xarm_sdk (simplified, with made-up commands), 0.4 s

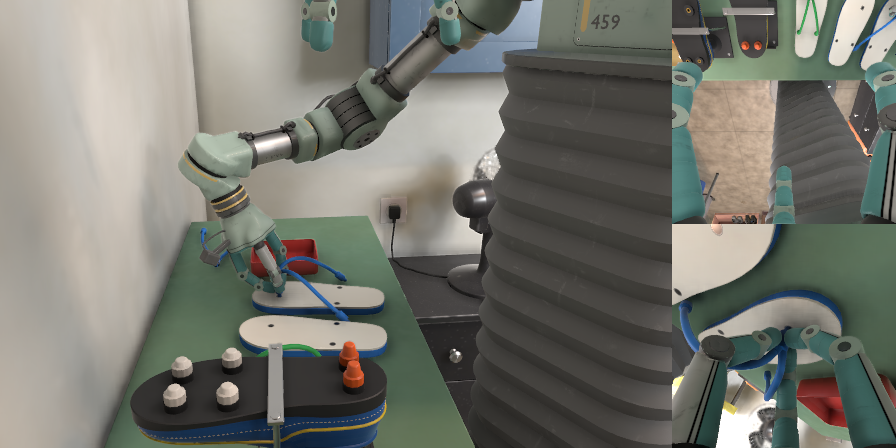R 356 -419 821, -34 23 -91, -19 -97 -17, 6, tips 0 -11 145, 8 4 144, -8 9 146. L 446 -81 1241, 0 0 -100, 0 -100 0, 142, tips 0 82 147, 71 -41 147, -71 -41 147. Base. Camera 774 336 1257, -55 -76 -36, -81 59 0
right.set_servo_cartesian([356.2, -418.6, 820.6, -169.4, 21.9, -7.2])
right.set_gripper_position(35)
right.move_thumb(0.0, -11.2, 145.4)
right.move_index(8.4, 4.4, 144.4)
right.move_middle(-8.5, 8.8, 145.6)
left.set_servo_cartesian([445.7, -80.5, 1241.4, -179.9, 0.1, 0.0])
left.set_gripper_position(850)
left.move_thumb(0.0, 82.0, 146.6)
left.move_index(71.1, -41.0, 146.5)
left.move_middle(-71.1, -41.1, 146.5)
base.move(0.0, 0.0, 0.0)

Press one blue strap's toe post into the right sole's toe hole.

right.set_servo_cartesian([350.3, -416.3, 806.2, -169.3, 22.3, -7.1])
right.set_gripper_position(164)
right.move_thumb(0.0, 15.0, 127.9)
right.move_index(-21.5, -11.8, 118.5)
right.move_middle(22.7, -12.8, 117.0)
left.set_servo_cartesian([445.8, -80.4, 1241.6, -179.9, 0.1, 0.0])
base.move(0.0, -0.2, 0.0)
